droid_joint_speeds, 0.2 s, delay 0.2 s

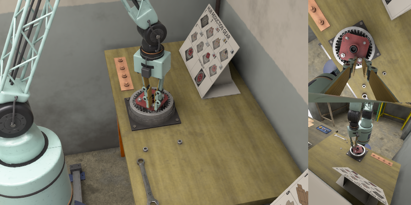R joints 77 23 132 0 25 -39, 149 -521 896, 0 0 -100, -62 -79 0, 22. Torso joints 29. Camera -1043 -289 1938, 74 -15 -65, -21 -98 -1

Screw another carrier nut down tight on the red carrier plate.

[0.00, 0.00, 0.00, 0.00, 0.00, -0.02, 0.87, 0.000]
